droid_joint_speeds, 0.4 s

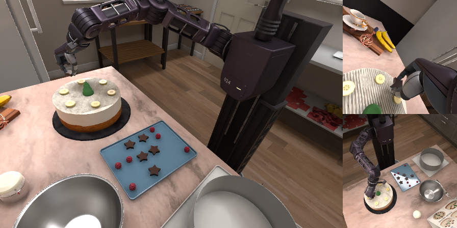R joints 117 29 -129 59 85 -70 77, 660 -300 177, 2 -2 -100, 66 -75 2, 10, tips 13 23 104, 13 55 105, 6 37 56, -8 35 50, -18 34 45. Torso joints 613. Base. Camera 705 366 527, -47 -59 -66, -83 54 11

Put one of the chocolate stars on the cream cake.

[-0.08, -0.03, 0.04, -0.23, 0.02, -0.01, -0.12, 1.00, 0.000, 0.000, 0.000, 0.000, 0.000, 0.000, 0.000, 0.000, 0.000, 0.000, 0.000, 0.000, 0.000, 0.000, 0.000, 0.000, 0.000, 0.000, 0.000]
